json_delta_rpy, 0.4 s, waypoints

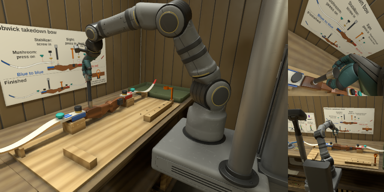R 583 70 243, -1 1 -100, 92 -39 -1, 33, tips 13 16 104, 20 62 106, 5 62 105. Base. Camera -30 577 388, 50 -82 -29, -85 -53 3

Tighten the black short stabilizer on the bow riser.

{"arm": {"position": {"x": 0.3, "y": -0.1, "z": 1.3}, "rotation": {"roll": 0.0, "pitch": -0.8, "yaw": 58.1}, "grip": 0.39, "thumb": {"thumb_x": 0.0, "thumb_y": -0.8, "thumb_z": 0.0}, "index": {"index_x": -0.1, "index_y": 0.5, "index_z": 0.0}, "middle": {"middle_x": -0.4, "middle_y": 0.6, "middle_z": 0.5}}, "base": {"forward": 0.6, "left": 0.8, "turn_left": 0.1}}
